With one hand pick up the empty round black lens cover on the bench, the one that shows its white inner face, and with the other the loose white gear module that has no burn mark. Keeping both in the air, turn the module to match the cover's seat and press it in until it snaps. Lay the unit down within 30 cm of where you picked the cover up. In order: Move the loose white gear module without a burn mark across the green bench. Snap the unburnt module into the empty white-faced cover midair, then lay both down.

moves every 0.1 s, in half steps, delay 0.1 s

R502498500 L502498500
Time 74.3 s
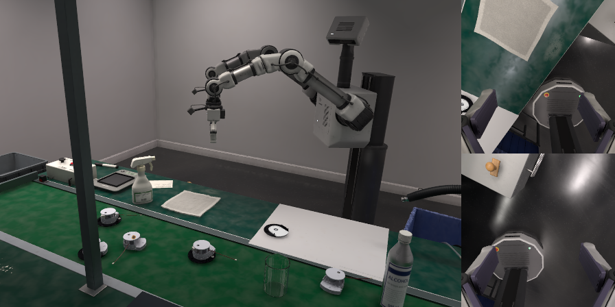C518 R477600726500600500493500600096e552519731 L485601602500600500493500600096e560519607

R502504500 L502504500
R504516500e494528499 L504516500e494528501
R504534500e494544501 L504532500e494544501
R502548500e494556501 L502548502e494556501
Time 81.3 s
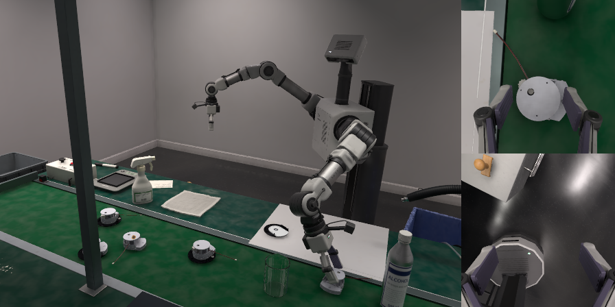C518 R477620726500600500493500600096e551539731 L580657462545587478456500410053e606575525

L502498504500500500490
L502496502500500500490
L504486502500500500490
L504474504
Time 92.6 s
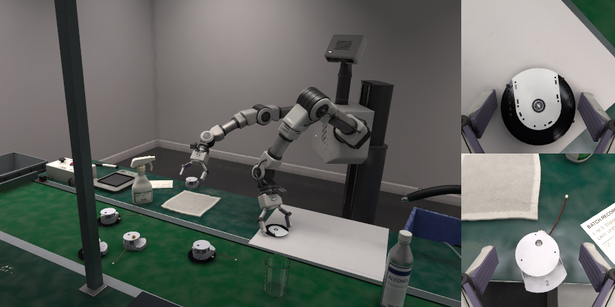C518 R460656627471567432408500539092e544592695 L548663530524581446409500459090e575551555

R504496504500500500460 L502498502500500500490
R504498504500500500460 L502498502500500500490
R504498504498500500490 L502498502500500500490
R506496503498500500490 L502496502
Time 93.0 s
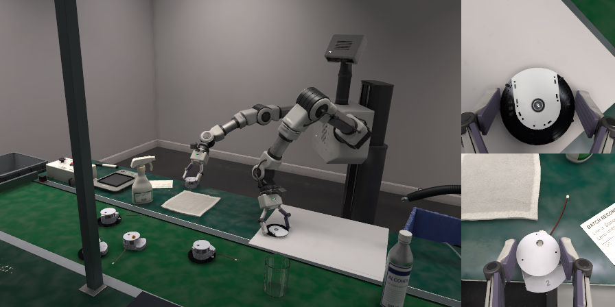C518 R460655627471567432408500539052e544592696 L548663530524581446409500459088e575551555

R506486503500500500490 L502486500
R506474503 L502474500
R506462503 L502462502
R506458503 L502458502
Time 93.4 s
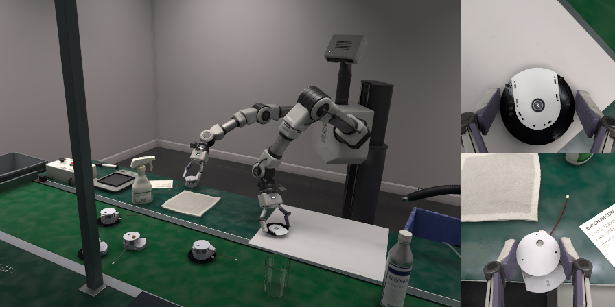C518 R460653627471567432408500539052e544588695 L548660530524581446409500459089e578549554

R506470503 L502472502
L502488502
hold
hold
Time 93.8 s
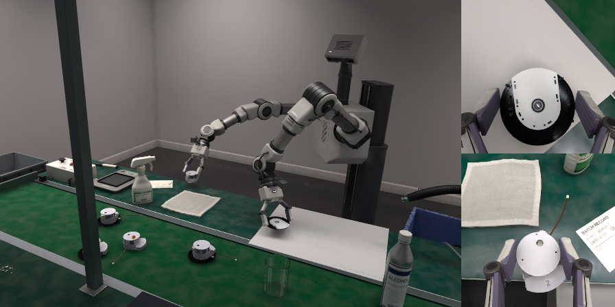C518 R460648627471567432408500539052e544585695 L548656530524581446409500459089e579547554

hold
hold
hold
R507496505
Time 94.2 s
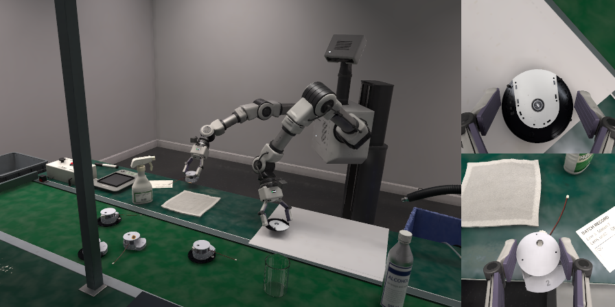C518 R460648627471567432408500539052e544585695 L548656530524581446409500459089e579547554

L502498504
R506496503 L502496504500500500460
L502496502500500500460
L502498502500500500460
